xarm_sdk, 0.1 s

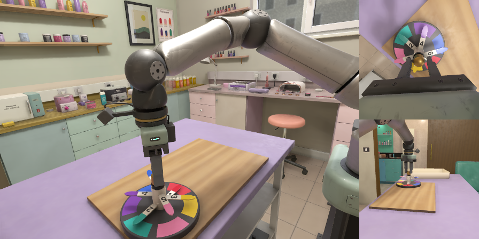R 439 -373 110, 0 0 -100, -57 -82 0, 38. Camera 673 -68 351, -69 -66 -30, -68 73 -6
arm.set_servo_cartesian([438.8, -373.2, 109.8, -180.0, -0.2, -34.6])
arm.set_gripper_position(290)

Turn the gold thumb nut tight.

arm.set_servo_cartesian([438.7, -373.5, 108.9, -180.0, -0.2, -6.1])
